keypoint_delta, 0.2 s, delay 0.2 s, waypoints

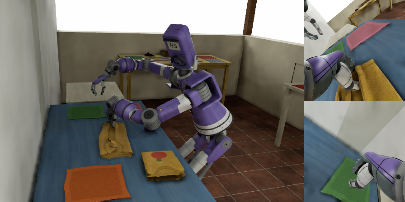R -348 592 1836, 0 100 0, -96 0 -26, 24, tips 15 28 124, 21 66 126, 4 66 125, -13 67 122. L -224 743 1661, -1 100 3, 27 3 -96, 42, tips 15 -18 124, 21 -75 125, 4 -76 125, -13 -76 122. Base. Camera 1560, 1 32 95, 100 -5 0

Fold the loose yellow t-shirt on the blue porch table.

R500500500t500500500i500500499m500500500r500500500 L500504499497500514503501488t501487498i500507499m500504499r500506500 B500500500
